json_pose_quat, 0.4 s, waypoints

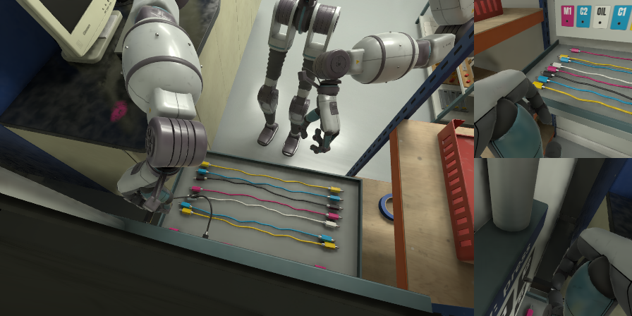R 925 -15 997, 23 14 -96, 21 -97 -9, 0, tips 25 45 133, 28 68 134, 9 56 79. L 494 239 843, 38 -25 -89, -57 -82 -1, 17, tips 24 -32 133, 25 -84 135, 9 -55 93. Base. Camera 947 270 1539, -38 -28 -88, -48 88 -7
{"right": {"position": [0.925, -0.015, 0.997], "rotation": [0.057, -0.986, -0.102, -0.122], "gripper": 0.000, "thumb": [0.025, 0.045, 0.133], "index": [0.028, 0.068, 0.134], "middle": [0.009, 0.056, 0.079]}, "left": {"position": [0.494, 0.239, 0.843], "rotation": [0.067, 0.927, -0.291, 0.225], "gripper": 0.017, "thumb": [0.024, -0.032, 0.133], "index": [0.025, -0.084, 0.135], "middle": [0.009, -0.055, 0.093]}, "base": [0.000, 0.000, 0.000]}

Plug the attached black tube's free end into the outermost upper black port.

{"right": {"position": [0.927, -0.014, 0.997], "thumb": [0.026, 0.057, 0.127], "index": [0.029, 0.059, 0.129]}}
